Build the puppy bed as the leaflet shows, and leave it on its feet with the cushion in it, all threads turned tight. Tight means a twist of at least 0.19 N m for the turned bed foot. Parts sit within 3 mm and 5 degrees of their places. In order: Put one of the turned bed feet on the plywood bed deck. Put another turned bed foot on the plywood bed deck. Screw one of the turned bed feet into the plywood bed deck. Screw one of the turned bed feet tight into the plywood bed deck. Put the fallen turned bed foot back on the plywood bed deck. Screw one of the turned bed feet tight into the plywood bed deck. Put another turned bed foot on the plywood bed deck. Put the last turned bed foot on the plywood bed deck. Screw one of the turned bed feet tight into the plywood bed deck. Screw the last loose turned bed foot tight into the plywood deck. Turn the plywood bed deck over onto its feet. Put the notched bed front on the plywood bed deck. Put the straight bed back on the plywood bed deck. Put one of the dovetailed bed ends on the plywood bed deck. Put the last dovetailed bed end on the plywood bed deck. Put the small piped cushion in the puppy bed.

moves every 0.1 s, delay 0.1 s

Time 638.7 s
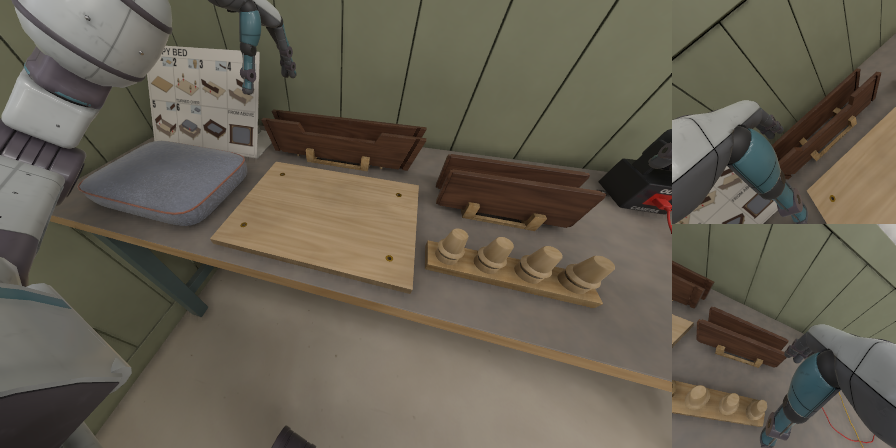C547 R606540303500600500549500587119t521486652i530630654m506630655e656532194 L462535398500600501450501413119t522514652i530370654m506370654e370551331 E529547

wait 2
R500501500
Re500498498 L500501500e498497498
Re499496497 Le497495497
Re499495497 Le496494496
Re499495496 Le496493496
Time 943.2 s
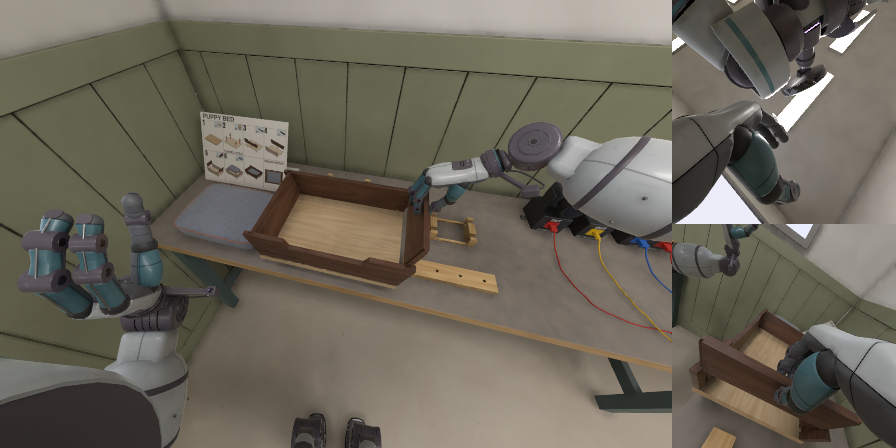C550 R558608357477597503406477525009t520540653i534570654m511570654e662556262 L433547293514416552478549585069t521487653i534397654m509397654e415647185 E505550

hold
R502501500499501500500
R501501500499501500500
R500501501499499500500
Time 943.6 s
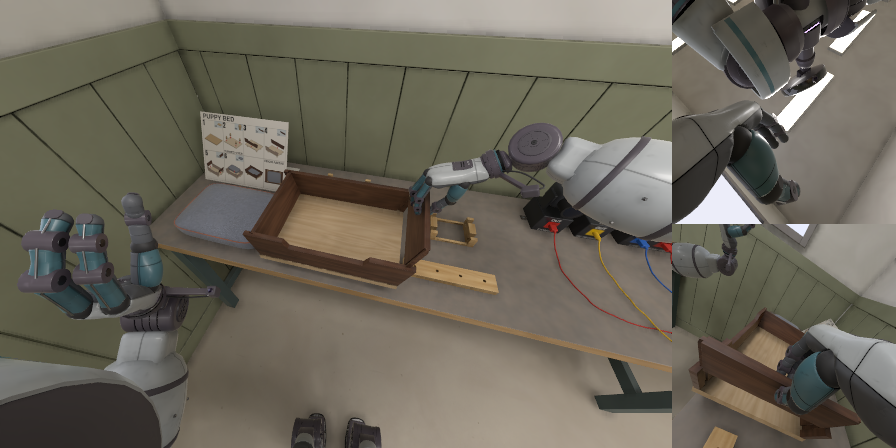C550 R559609357477597502406477527009t520540653i534570654m511570654e662556261 L433547293514416552478549585069t521487653i534397654m509397654e415647184 E505550

R499501503499498500500t507538484
R499501503
hold
hold
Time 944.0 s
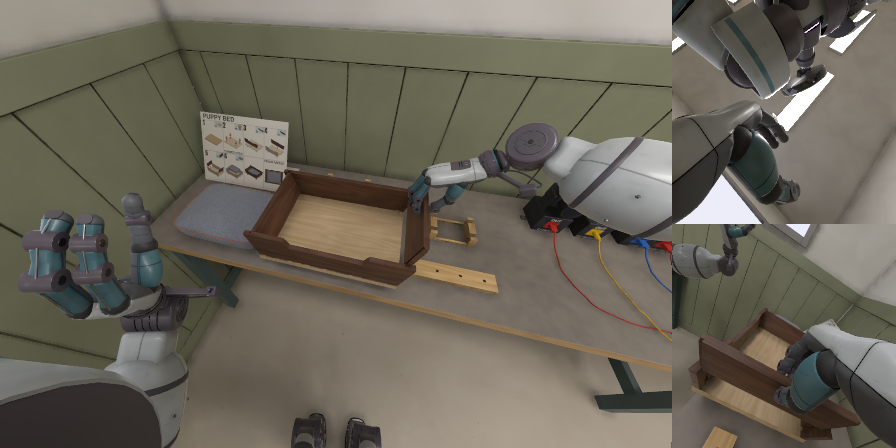C550 R559610358477597501406477525009t520540653i534570654m511570654e661557263 L433547293514416552478549585069t521487653i534397654m509397654e415647184 E505550

hold
hold
hold
R498503500t508538484
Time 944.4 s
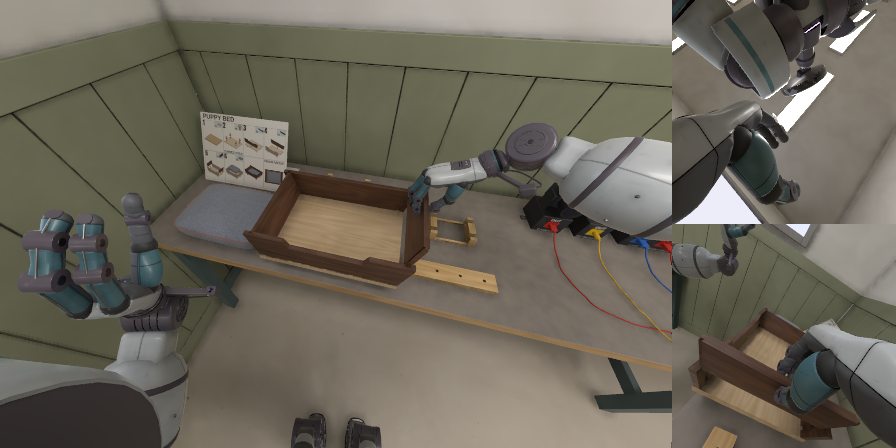C550 R559610358477597501406477525009t520540653i534570654m511570654e661557263 L433547293514416552478549585069t521487653i534397654m509397654e415647184 E505550

R497507500501501500500
R496513500
R496517500
R494522501
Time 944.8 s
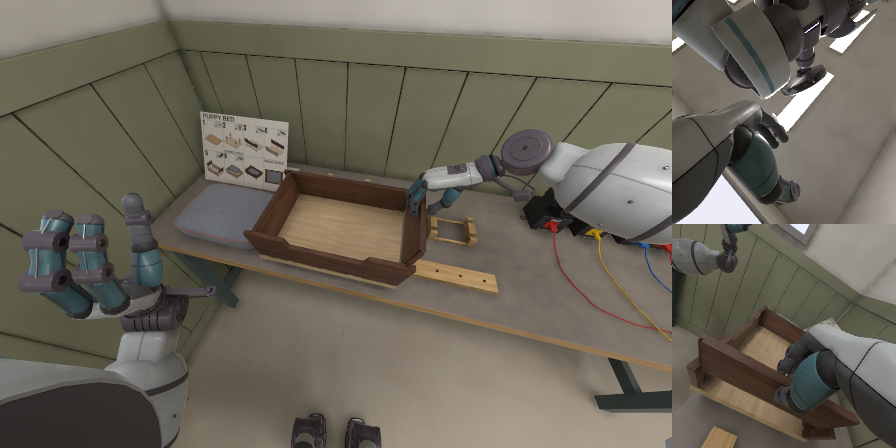C550 R557614359477597502406477526009t520540653i534570654m511570654e661559263 L433547293514416552478549585069t521487653i534397654m509397654e415647185 E505550

R493525501e497507506
R493526501e496507507
R493525501e496508506
R494520501
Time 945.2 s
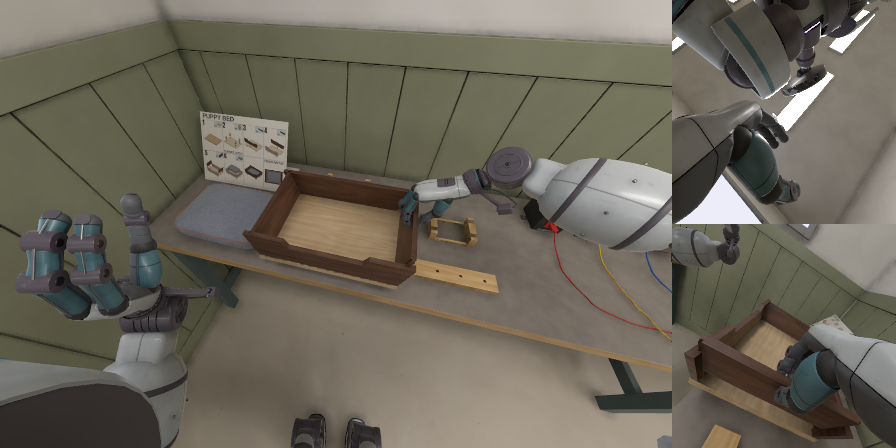C550 R554625359477597502406477526009t520540653i534570654m511570654e659562265 L433547293514416552478549585069t521487653i534397654m509397654e415647184 E505550

R494518500t509538484m497483492
R495514500
R496511500
R498506499
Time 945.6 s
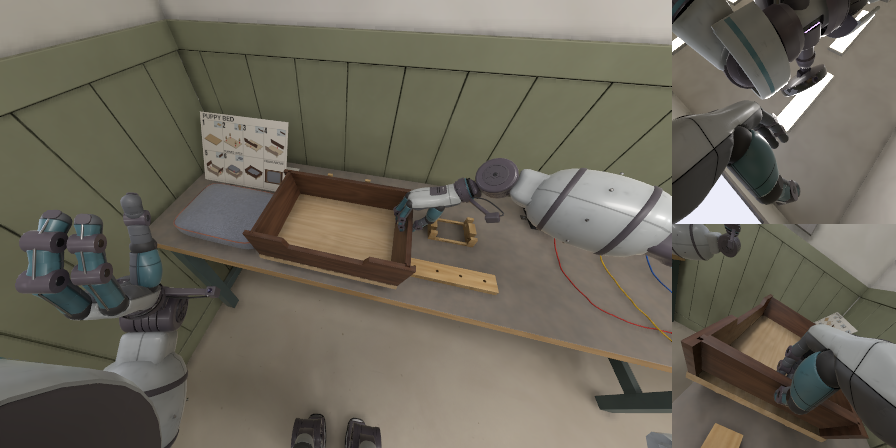C550 R553631359477597502406477526009t521540653i534570654m512570654e658565267 L433547293514416552478549585069t521487653i534397654m509397654e415647184 E505550

hold
R499501498
hold
R499502498t507529490i497487495m497487494
Rt502510497i499496498m498496498
R499501499t500499500i500501500m500501500
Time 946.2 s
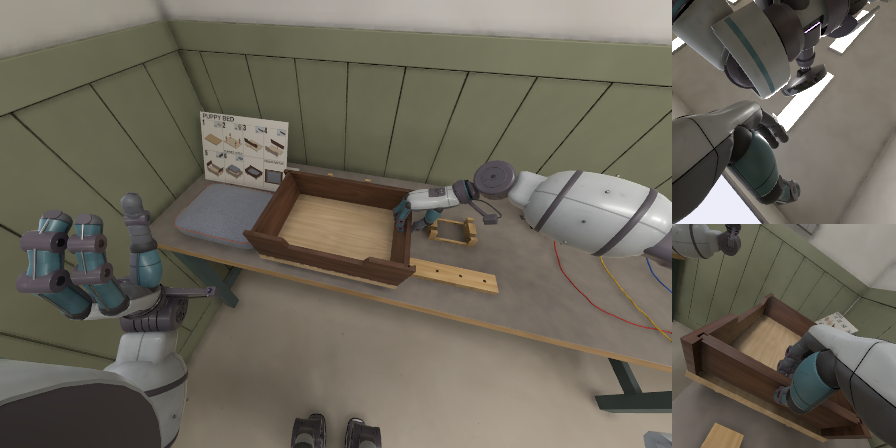C550 R553631360477597503406477526010t521539653i534570654m512570654e658565267 L433547293514416552478549585069t521487653i534397654m509397654e415647184 E505550

hold
Rt501500500i500501500
Rt501500500i500501500m500501500
Rt501498500i500503500m500503500
Rt501496499i500507500m500509500
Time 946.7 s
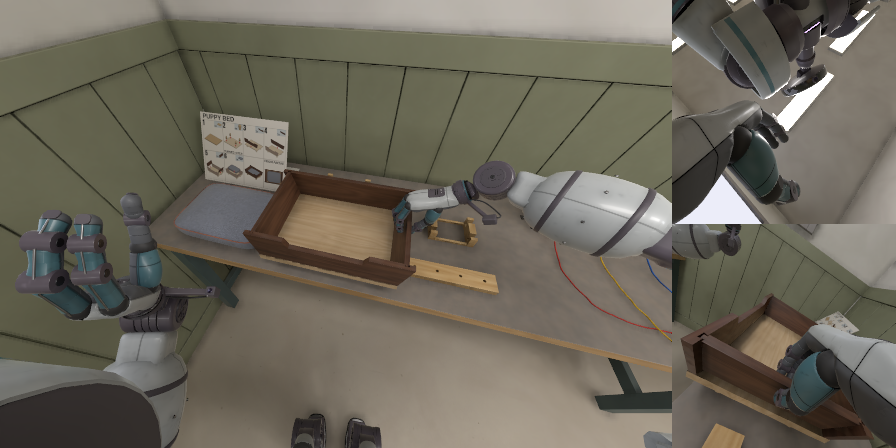C550 R552632359477597502406477526015t520537654i534572654m512572654e658566267 L433547293514416552478549585069t521487653i534397654m509397654e415647184 E505550

Rt501493499i500511500m499511500
Rt500492500i500512501m498512501
Rt500493501i500511501m498510501
Rt500496500m498506500
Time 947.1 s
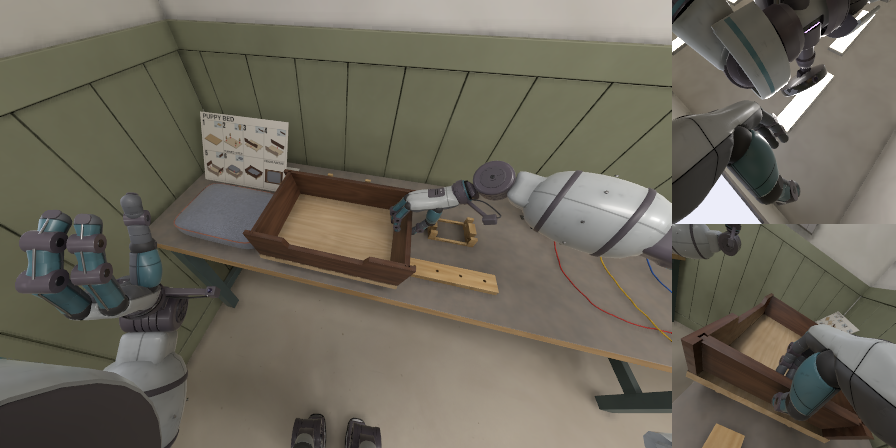C550 R552632359477597502406477526035t521529653i534584654m511585654e658566267 L433547293514416552478549585069t521487653i534397654m509397654e415647184 E505550

hold
hold
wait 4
R500499500
R502493499
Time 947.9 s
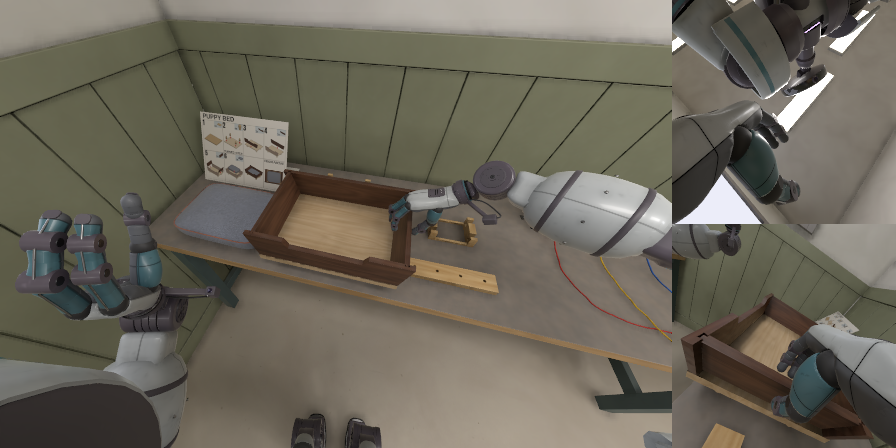C550 R552632359477597502406477526042t521526653i534589655m509589654e658566267 L433547293514416552478549585069t521487653i534397654m509397654e415647184 E505550

R504485499
R506472499
R508464499e506483495
R508463499
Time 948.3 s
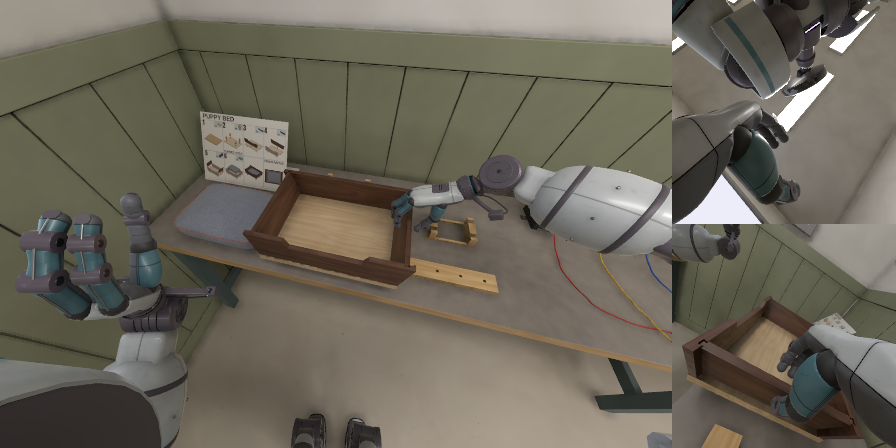C550 R554624359477597502406477526042t521526653i534589655m509589654e660561265 L433547293514416552478549585069t521487653i534397654m509397654e415647184 E505550

R507471500
R503484499
hold
hold
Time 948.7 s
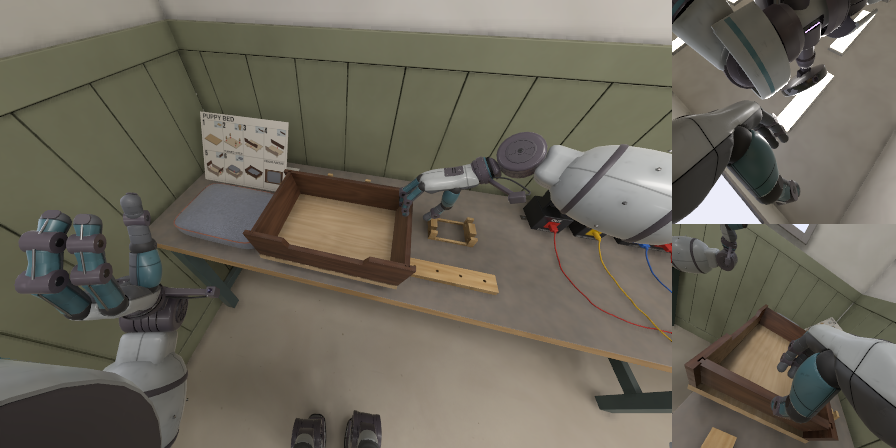C550 R557613359477597502406477526042t521526653i534589655m509589654e661558264 L433547293514416552478549585069t521487653i534397654m509397654e415647184 E505550

hold
hold
B500504503
B501510508
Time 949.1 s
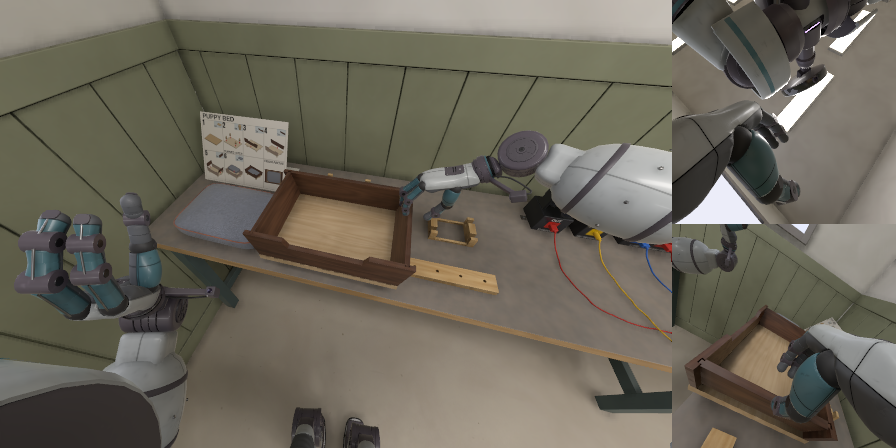C550 R556613359477597502406477526042t521526653i534589655m509589654e660558264 L433547293514416552478549585069t521487653i534397654m509397654e414647184 E505550

R499500501 B503517514
R497499501500500499500 B504523520
R497500502 B504528525
B505533528
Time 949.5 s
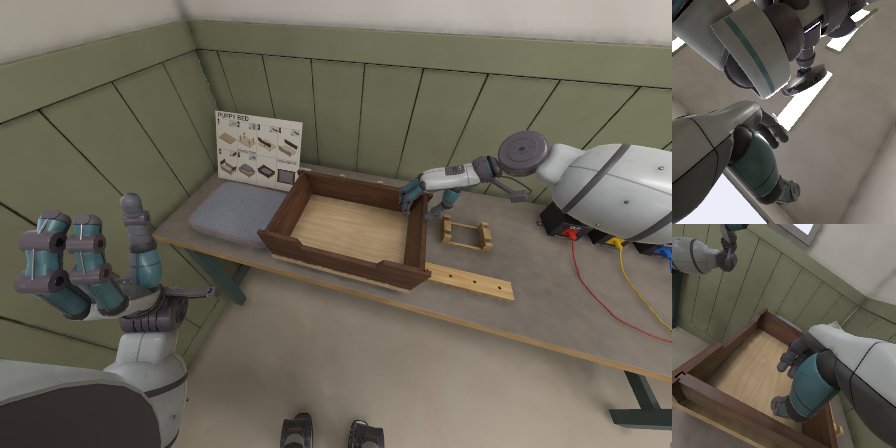C550 R557613359477597502406477526042t521526653i534589655m509589654e661558264 L433547293514416552478549585069t521487653i534397654m509397654e415647184 E505550

B505535530
B505537531
B505536531
B505534529
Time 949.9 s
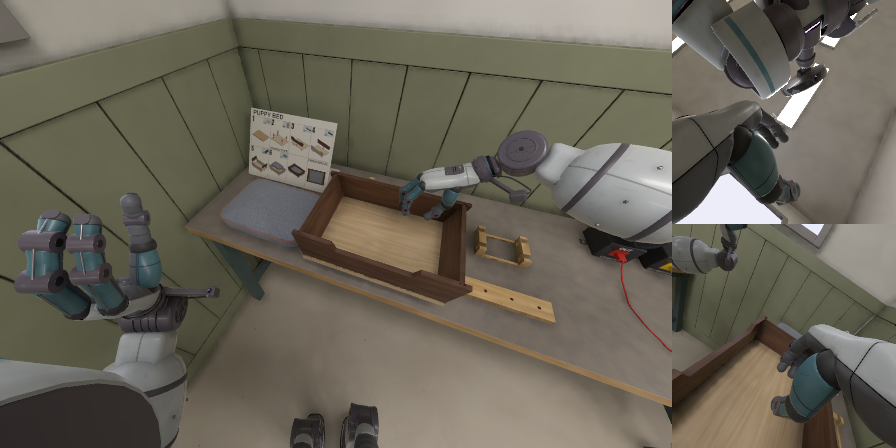C550 R557613359477597502406478526042t521526653i534589655m509589654e663558262 L433547293514416552478549585069t521487653i534397654m509397654e416647184 E505550

B505531526
B504526523
B503521518
B502514512
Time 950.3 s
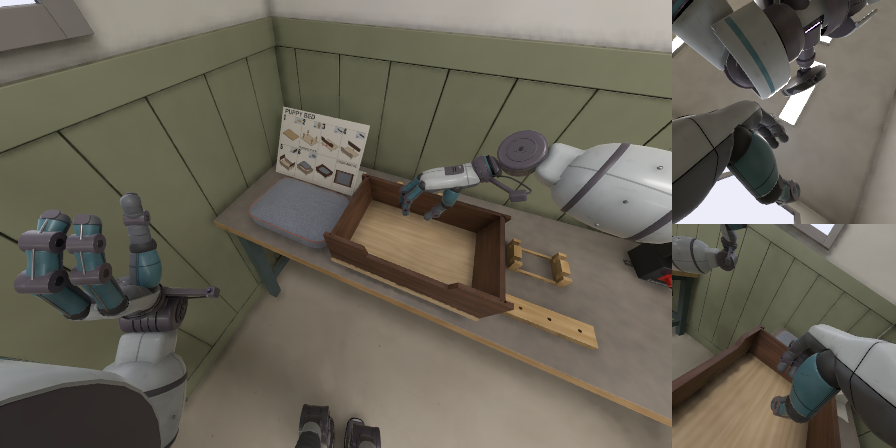C550 R557613359478597502406478526042t521526653i534589655m509589654e661558264 L433547292514416552479549585069t521487653i534397654m509397654e415647184 E505550

B501507506
R502500499
hold
hold
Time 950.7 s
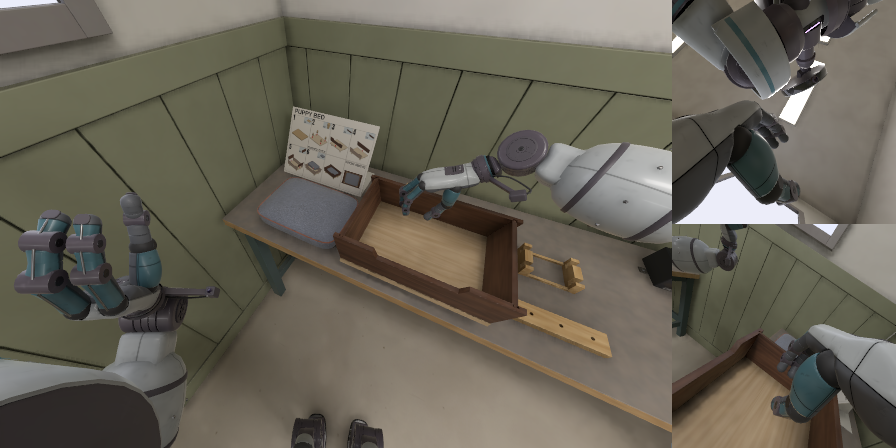C550 R557613359478597502406478526042t521526653i534589655m509589654e661558264 L433547293514416552478549585069t521487653i534397654m509397654e414647184 E505550

hold
hold
hold
hold
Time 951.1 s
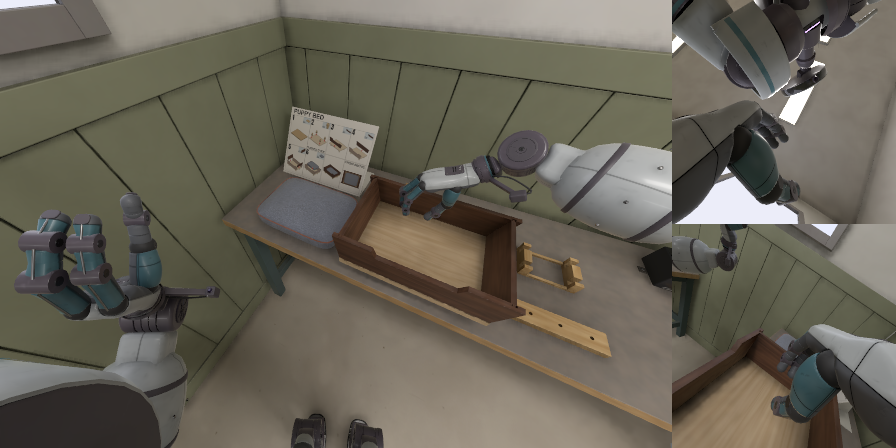C550 R557613359477597502406478526042t521526653i534589655m509589654e661558264 L433547293514416552479549585069t521487653i534397654m509397654e415647184 E505550

hold
hold
hold
Lt502500501i500498500
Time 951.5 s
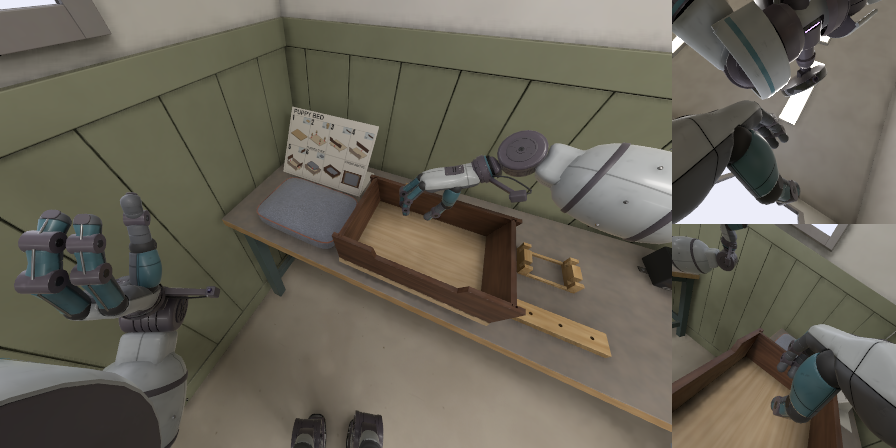C550 R557613359477597502406478526042t521526653i534589655m509589654e661558264 L433547293514416552478549585069t521487653i534397654m509397654e415647184 E505550

Lt528485501i501485499m500492502
Lt558457489i502465493m500465501
Lt564430468i503446480m499437489
Lt535416449i503446470m497433475
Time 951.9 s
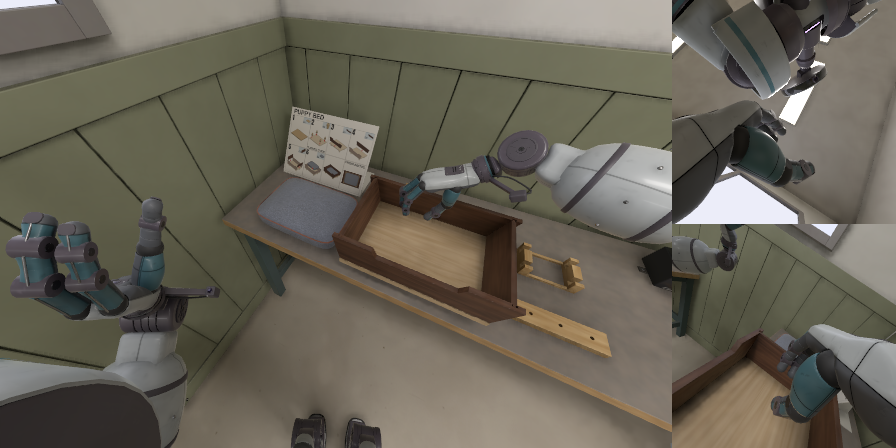C550 R557613359477597502406478526042t521526653i534589655m509589654e661558264 L433547293514416552479549585067t580447643i536360647m509359655e415647184 E505550

Lt494426448i501469479m497459478
Lt480455468i500487489
Lt485483489i500493492m500490490
Lt492495499m500492492
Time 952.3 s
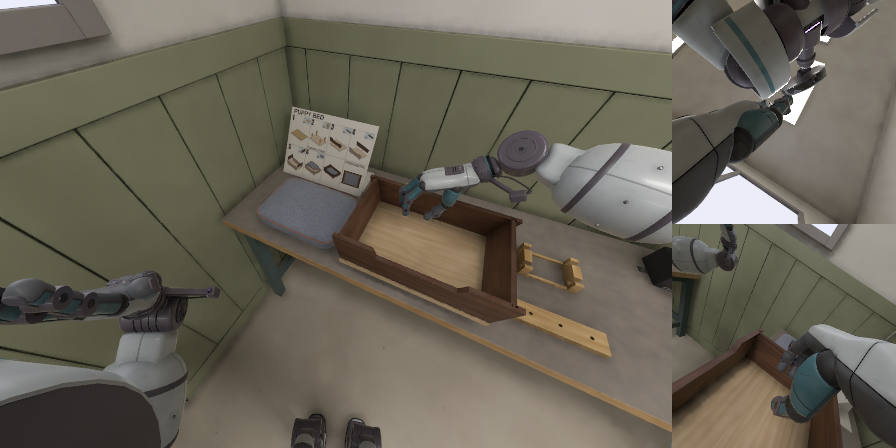C550 R557613359477597502406478526042t521526653i534589655m509589654e661558264 L433547293514416552479549585033t578375592i537326624m506316632e415647184 E505550

Rt502501501i500502500 Lt495498500
Rt524509501i500514501m500509503
Rt554536489i503552492m500538504
Rt561560468i503572476m499564496
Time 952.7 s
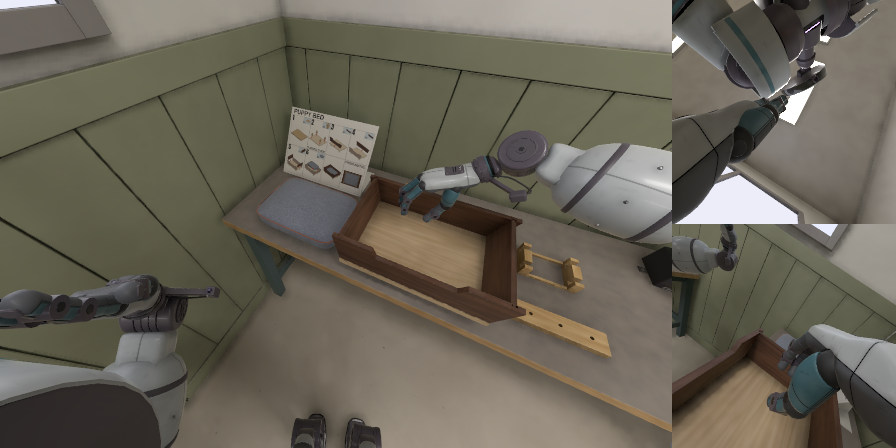C550 R557613359477597502406478526049t550538653i535611655m509604658e661558264 L433547293514416552478549585035t573372592i537323619m506311626e415647184 E505550

Rt537575450i502559472m497575477 Lt500499499
Rt498569447i500531479m497557471
Rt481543467i500512490m498525483
Rt486518487i500508491m500512489 Lt501500500
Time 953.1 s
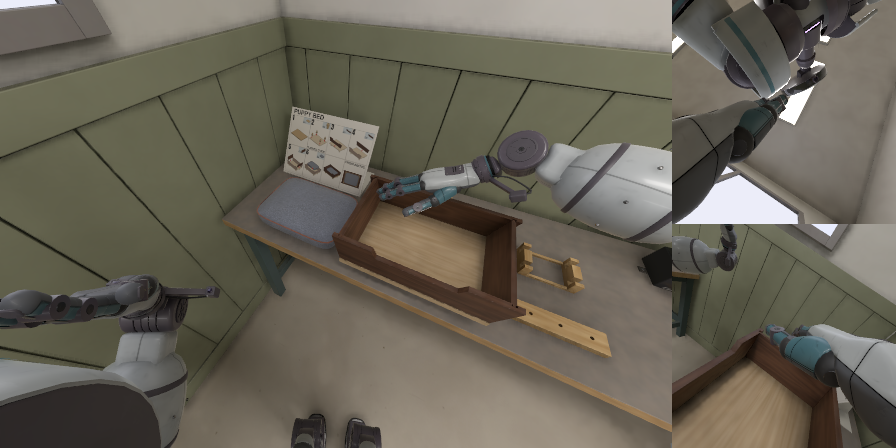C550 R557613359477597502406478526033t580623594i537671627m506682633e661558264 L433547293514416552478549585035t573372591i537323619m506311626e415647184 E505550

Rt493506497m500507493
R496496503501501500500t497502500i500504495 L502500503500499501500t498500500
R484483514504504501500t498500501 L508499514502496504500t496499500
R472468525507507503500t501499501m500501499 L514498524503494508500t495498501
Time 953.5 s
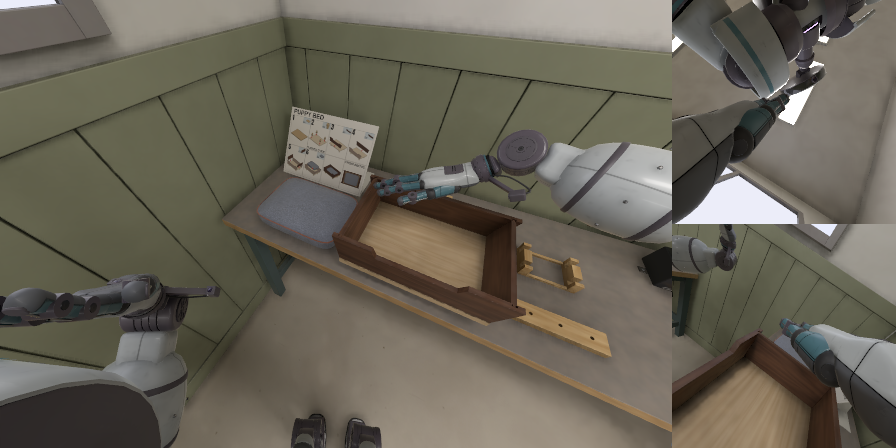C550 R554611361477597505407477528035t574628592i537677620m506689626e660558266 L435547295514415551475547585036t576374591i537323619m506311626e414648187 E505550

R463459533509509503500 L518497531503493510500t491497501
R461457536510510503500t499501500e488488527 L519498533503492510500t494498500
R459455536510510504500t499501500e486486530 L520497534503492511500
R460454536511510504500t497501500e484485531 L521497534503491512500t498499500
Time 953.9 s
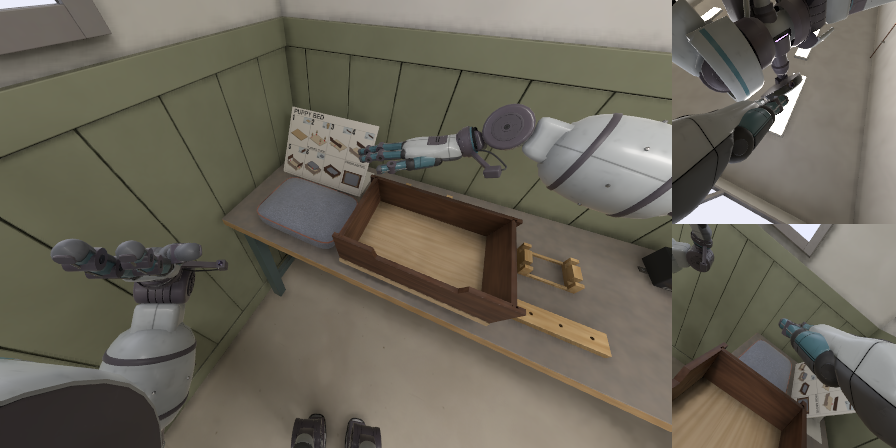C550 R539593375474595520412469536035t574627592i537677619m506690626e655554277 L443545307520415549460538583035t573373592i537323619m506311626e410652204 E505550

R460455535511510504500t498501500e482486532 L523497534503491513500t497498500
R460454535511510504500e481485532 L523497534503492513500t498499500
R460453533512510504500 L523497534503492513500t501500500
R462450528513509505500t501500500 L524497534503492513500
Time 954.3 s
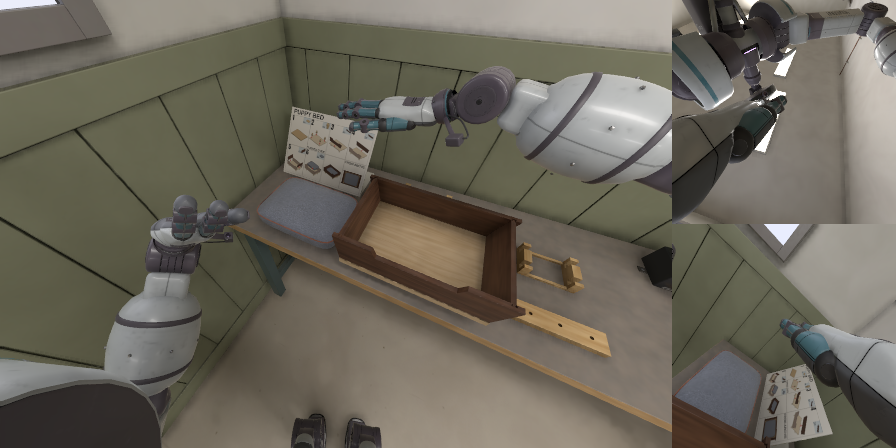C550 R522574390474589536420459543035t573628592i537677620m506690626e647548290 L453544321528417547444526579034t571371592i537323619m506311626e403651221 E505550

R467444518515508506500 L526497532503492514500
R472440510516507507500t499501500 L527497530504493514500t501500500
R474436505517506507500t496502500 L528497529504494514500
R474436505517506507500e484504517 L528497530504494514500t499500500
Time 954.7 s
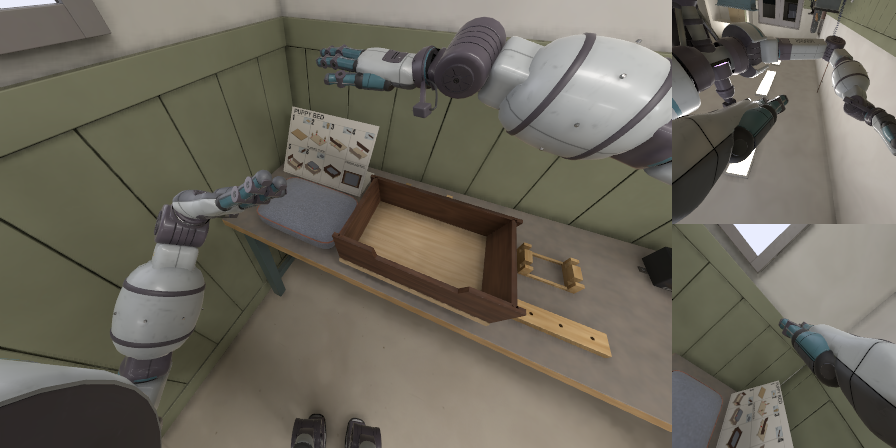C550 R508546397471576559429441540035t573628592i537677620m506690626e640547298 L465543336539420545432508573035t573372592i537323619m506311626e395648238 E505550

R474436505517505507500t498501500 L528498530503494515500t498499500
R473436505518505507500t498501500 L528499530503494515500t499500500
R474437503518505507500t499500500 L529500529504495516500
R477437500518505508500e473513523 L530501528505495516500
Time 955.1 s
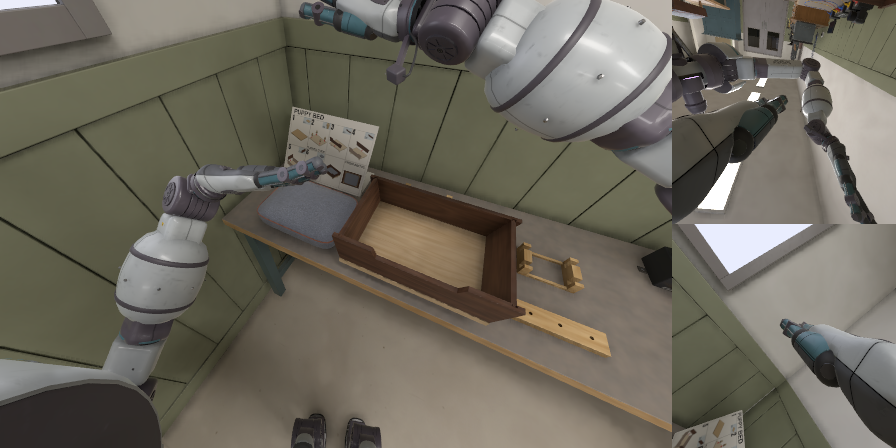C550 R499523399469559574437429531034t572628592i537677620m506690626e631549307 L476543346549425544427491568035t572372592i537323619m506311626e388641254 E505550

R484436493520505508500t501499500e477512518 L530501527505496516500
R490436485523504507500t501500500 L531503526504497517500
R495436477525503507500t501500500 L531505526505498518500
R497437475525502507500 L530507526505498518500
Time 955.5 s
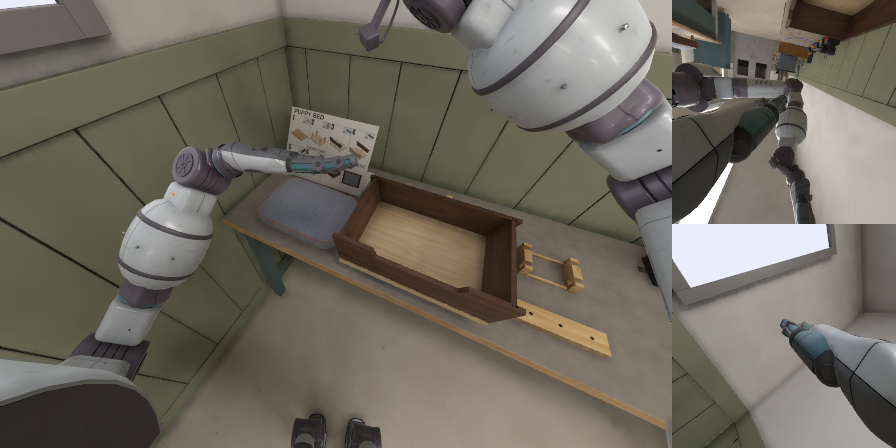C550 R493495394468532589447416511035t573628592i537677620m506690626e623554313 L489544357563434541428470562035t572372592i537323619m506311626e381630272 E505550

R498439474525502506500 L529509526506499518500
R498440473527502506500t501500500e478518512 L528511526506500518500
R500446467530501504500e479524509 L528514525507501519500
R501453460533500502500t499500500e478534506 L527517525507502519500
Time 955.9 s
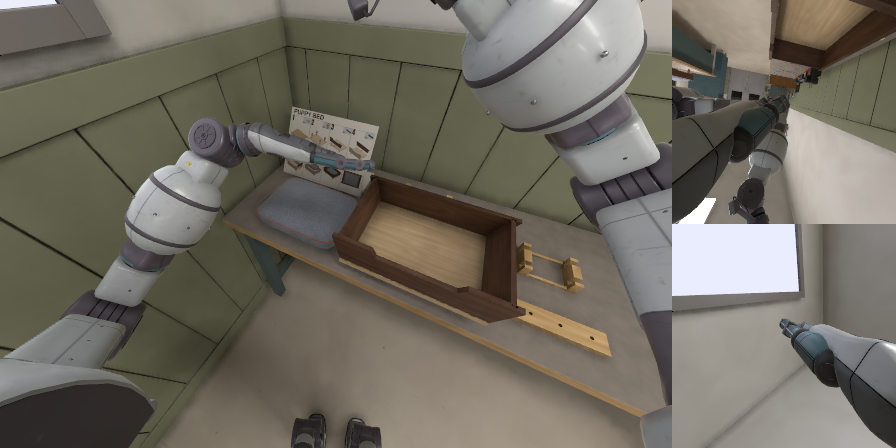C550 R493469382468496595453414480036t575627592i537677620m506690626e615561317 L502549367577447536437447558035t572372592i537323619m506311626e379617288 E505550

R504461452538499500500t496501500e476543502 L524519524507503519500
R503471449540499497500e473550500 L521521524508504519500
R497490454540499492500t498501500 L518525524508505519500
R488506460540498488500t497502500 L515525524508506519500
